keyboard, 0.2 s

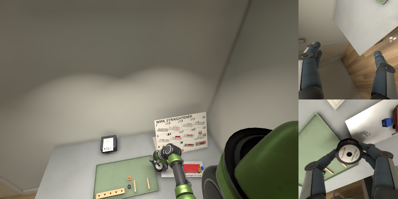R 65 951 450, -1 100 0, 94 1 -34, 47, tips 0 -32 145, 12 32 147, -12 33 146. L -427 734 91, -48 67 56, 44 74 -51, 126, tips 0 75 145, 12 -74 147, -12 -74 147. Base. Camera 1838, 0 63 77, 100 0 0

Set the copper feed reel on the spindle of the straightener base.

R> d30 f5 w6 x15
